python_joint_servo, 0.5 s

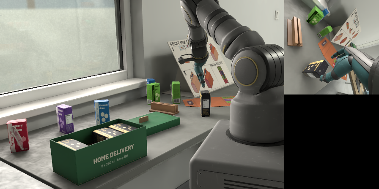R joints 31 50 -42 78 24 26 -5, 327 -521 137, -21 -8 -97, 37 -93 0, 43, tips 13 1 105, 13 77 105, 5 36 62. Torso joints 520. Base. Camera -9 795 408, 41 -89 -23, -91 -41 -4
arm.servo_j([0.537, 0.875, -0.735, 1.369, 0.416, 0.461, -0.089])
arm.gripper.move(0.043)
arm.move_thumb(0.013, 0.001, 0.105)
arm.move_index(0.013, 0.077, 0.105)
arm.move_middle(0.005, 0.036, 0.062)
torso.move(0.520)
base.move(0.000, 0.000, 0.000)

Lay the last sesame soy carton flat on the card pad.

arm.servo_j([0.558, 0.936, -0.694, 1.381, 0.436, 0.383, -0.088])
arm.gripper.move(0.044)
arm.move_middle(0.005, 0.037, 0.062)
